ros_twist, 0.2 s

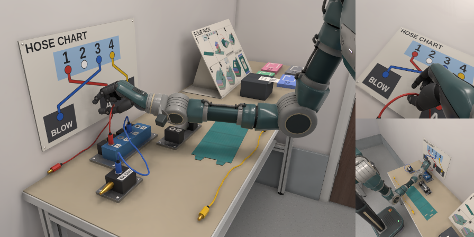R 682 -112 141, 88 20 -44, 44 4 90, 6, tips 15 32 124, 15 62 126, 7 44 75, -10 40 66, -22 39 59. Base. Camera 232 612 488, 26 -87 -43, -96 -29 0

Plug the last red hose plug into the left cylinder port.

twist: {linear: {x: 0.005, y: -0.005, z: 0.065}, angular: {x: -0.03, y: -0.43, z: -0.05}}
gripper: {position: 0.005}
thumb: {thumb_x: 0.000, thumb_y: 0.000, thumb_z: 0.000}
index: {index_x: 0.000, index_y: 0.000, index_z: 0.000}
middle: {middle_x: 0.000, middle_y: 0.000, middle_z: 0.000}
ring: {ring_x: 0.000, ring_y: 0.000, ring_z: 0.000}
little: {little_x: 0.000, little_y: 0.000, little_z: 0.000}
cmd_vel: {linear: {x: 0.000, y: 0.000}, angular: {z: 0.00}}
